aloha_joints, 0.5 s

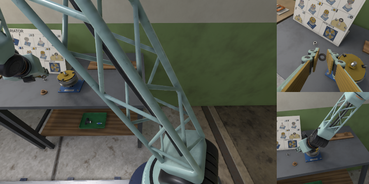R joints -30 29 119 -104 28 -44, 827 282 146, 72 -11 -69, -16 -99 -2, 26. Torso joints 28. Base. Camera 44 163 607, 55 -40 -74, -59 -81 0
[-0.521, 0.503, 2.079, -1.822, 0.484, -0.767, 0.15, 0.028, 0.000, 0.000, 0.000]

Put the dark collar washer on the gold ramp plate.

[-0.491, 0.453, 2.109, -1.549, 0.622, -0.859, 0.08, 0.028, 0.000, 0.000, 0.000]
